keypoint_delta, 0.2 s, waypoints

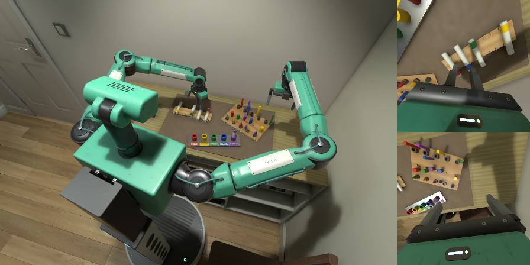R 393 762 734, -1 100 0, 96 1 -27, 110. L -6 928 907, 0 100 0, -56 0 83, 30. Base. Camera 1044, -1 80 60, 100 1 0

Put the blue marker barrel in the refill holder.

R500500500 L500500501523500507477500491 B500500500
